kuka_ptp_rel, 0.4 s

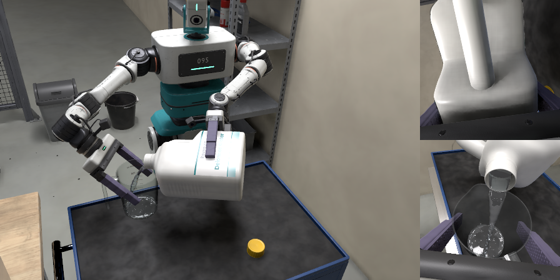R joints 67 52 -33 56 -81 89 -61, 618 -378 95, 38 64 -67, 86 -51 0, 115. L joints 103 -15 -112 47 -144 30 -10, 741 -212 200, 87 -45 -22, -14 20 -97, 117. Torso joints 373. Camera 1402 -528 791, -75 35 -56, 39 92 4

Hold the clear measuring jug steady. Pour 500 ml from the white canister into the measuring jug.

R: PTP_REL {A1 0.10, A2 0.01, A3 0.00, A4 -0.02, A5 0.00, A6 0.08, A7 0.04}
R: GRIP(105.3)
L: PTP_REL {A1 0.71, A2 -0.17, A3 -0.76, A4 -0.09, A5 0.67, A6 -0.37, A7 -0.45}
L: GRIP(107.3)
SET_torso({t1 -0.8})
